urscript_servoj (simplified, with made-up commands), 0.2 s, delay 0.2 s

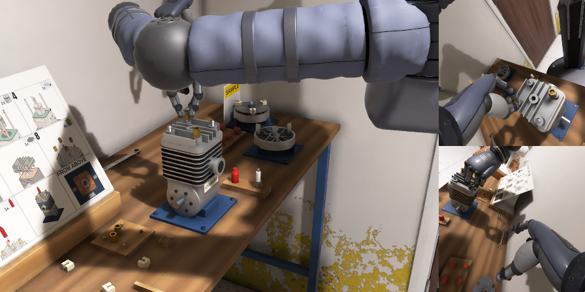R joints 107 57 -113 75 131 -60 -55, 601 -326 1092, 0 0 -100, 48 88 0, 96, tips 15 -12 123, 24 104 125, 7 106 125, -10 40 66, -21 39 59. L joints 84 9 -88 68 120 -79 -77, 493 -64 1020, 0 0 -100, 66 75 0, 4, tips 16 -37 124, 24 -56 126, 6 -55 125, -10 -43 56, -22 -42 51. Torso joints 756. Base. Camera 175 841 1380, 24 -88 -42, -97 -25 -1
right: servoj([1.8732, 0.9869, -1.9693, 1.3074, 2.2792, -1.0527, -0.9522])
right: rq_move(0)
right: set_thumb([0.015, -0.012, 0.123])
right: set_index([0.024, 0.104, 0.125])
right: set_middle([0.007, 0.106, 0.125])
right: set_ring([-0.010, 0.040, 0.066])
right: set_little([-0.021, 0.039, 0.059])
left: servoj([1.4589, 0.1618, -1.5378, 1.1900, 2.0910, -1.3723, -1.3417])
left: rq_move(245)
left: set_thumb([0.016, -0.037, 0.124])
left: set_index([0.024, -0.056, 0.126])
left: set_middle([0.006, -0.055, 0.125])
left: set_ring([-0.010, -0.043, 0.056])
left: set_little([-0.022, -0.042, 0.051])
set_torso([0.756])
set_base([0.000, 0.000, 0.0000])

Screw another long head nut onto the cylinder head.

right: servoj([1.8768, 0.9869, -1.9691, 1.3082, 2.2791, -1.0553, -0.9497])
right: set_index([0.024, 0.105, 0.124])
left: servoj([1.5028, -0.1860, -1.6173, 0.7265, 2.0401, -1.9279, -2.2436])
left: rq_move(255)
left: set_thumb([0.015, -0.048, 0.121])
left: set_index([0.022, -0.047, 0.123])
left: set_middle([0.006, -0.051, 0.123])
left: set_ring([-0.010, -0.042, 0.056])
left: set_little([-0.021, -0.041, 0.051])
set_torso([0.755])
set_base([0.000, 0.000, 0.0002])
